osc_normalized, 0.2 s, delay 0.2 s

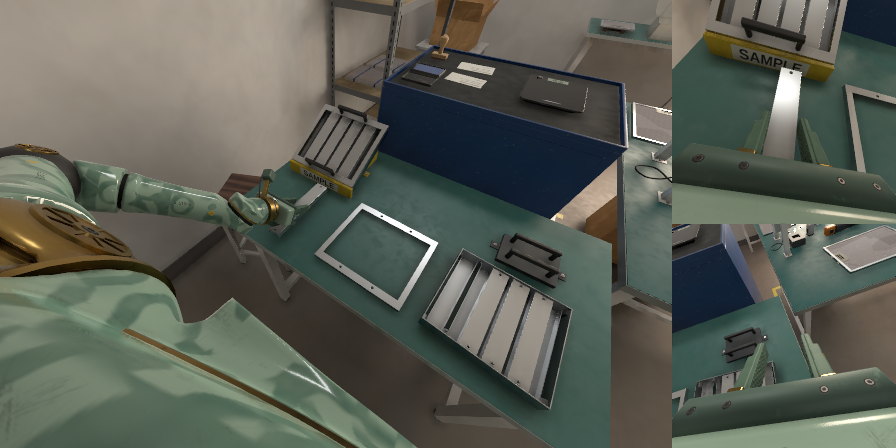R 527 -338 230, 80 -13 -58, -16 -99 0, 46. L 475 408 51, 81 0 -59, 0 -100 0, 37. Base. Head 35 52. Camera 145 43 573, 50 35 -79, 57 -82 0

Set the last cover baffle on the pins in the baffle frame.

[0.000, 0.000, 0.000, 0.000, 0.000, 0.000, 0.17, 0.010, -0.290, 0.020, -0.009, 0.011, -0.006, 0.50, 0.000, 0.000, 0.000, 0.000, 0.000]
